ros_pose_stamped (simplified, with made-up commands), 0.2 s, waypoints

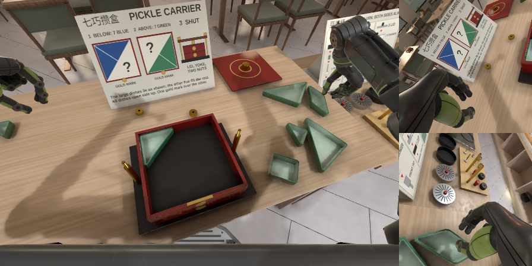R 577 -475 60, 2 13 -99, -19 -97 -13, 18, tips 15 30 124, 24 63 125, 6 63 125, -10 40 66, -22 39 59. L 370 369 220, -1 -1 -100, -93 37 0, 18, tips 15 -30 124, 24 -63 125, 7 -64 125, -10 -40 66, -22 -40 59. Base. Head 0 55. Camera 94 0 499, 57 0 -82, 0 -100 0
right_pose: {position: {x: 0.5771, y: -0.4754, z: 0.0604}, orientation: {x: -0.993, y: 0.094, z: -0.005, w: 0.066}}
right_gripper: {position: 0.0183}
right_thumb: {thumb_x: 0.0152, thumb_y: 0.0299, thumb_z: 0.1244}
right_index: {index_x: 0.0236, index_y: 0.0631, index_z: 0.1254}
right_middle: {middle_x: 0.0061, middle_y: 0.0632, middle_z: 0.1252}
right_ring: {ring_x: -0.0099, ring_y: 0.0400, ring_z: 0.0660}
right_little: {little_x: -0.0217, little_y: 0.0394, little_z: 0.0595}
left_pose: {position: {x: 0.3697, y: 0.3688, z: 0.2202}, orientation: {x: 0.560, y: -0.829, z: 0.001, w: 0.004}}
left_gripper: {position: 0.0180}
left_thumb: {thumb_x: 0.0147, thumb_y: -0.0304, thumb_z: 0.1242}
left_index: {index_x: 0.0237, index_y: -0.0630, index_z: 0.1252}
left_middle: {middle_x: 0.0066, middle_y: -0.0638, middle_z: 0.1253}
left_ring: {ring_x: -0.0098, ring_y: -0.0405, ring_z: 0.0660}
left_little: {little_x: -0.0216, little_y: -0.0396, little_z: 0.0592}
base: {forward: 0.0000, left: 0.0000, turn_left: 0.000}
head: {pan: 0.000, tilt: 0.961}

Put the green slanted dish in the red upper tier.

right_pose: {position: {x: 0.5773, y: -0.4752, z: 0.0605}, orientation: {x: -0.993, y: 0.094, z: -0.004, w: 0.066}}
right_gripper: {position: 0.0182}
right_index: {index_x: 0.0237, index_y: 0.0629, index_z: 0.1249}
right_middle: {middle_x: 0.0060, middle_y: 0.0634, middle_z: 0.1252}
right_ring: {ring_x: -0.0100, ring_y: 0.0401, ring_z: 0.0661}
right_little: {little_x: -0.0214, little_y: 0.0396, little_z: 0.0591}
left_pose: {position: {x: 0.3699, y: 0.3689, z: 0.2200}, orientation: {x: 0.560, y: -0.829, z: 0.001, w: 0.004}}
left_gripper: {position: 0.0182}
left_thumb: {thumb_x: 0.0147, thumb_y: -0.0297, thumb_z: 0.1246}
left_middle: {middle_x: 0.0066, middle_y: -0.0639, middle_z: 0.1253}
left_ring: {ring_x: -0.0098, ring_y: -0.0404, ring_z: 0.0654}
left_little: {little_x: -0.0213, little_y: -0.0395, little_z: 0.0586}
